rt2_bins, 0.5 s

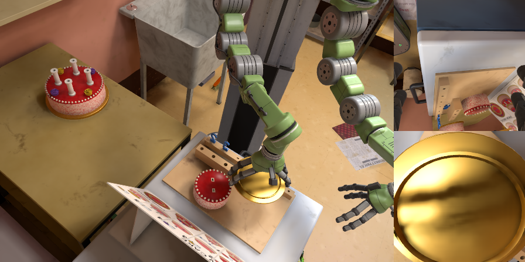R 596 51 161, 0 0 -100, 29 -96 0, 126, tips 19 -89 137, 18 89 136, -18 90 136, -18 -89 136. L 578 346 114, 10 -58 -81, 95 -19 25, 126, tips 19 74 146, 18 -74 146, -18 -74 146, -18 74 146. Base. Camera 1152 -87 990, -63 -9 -77, -26 96 10

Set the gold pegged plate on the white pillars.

0 117 55 137 127 127 97 0 128 128 128 128 128 128 128 128 128 128 128 128 128 128 128 128 128 128 0 128 128 128 128 128 128 128 128 128 128 128 128 128 128 128
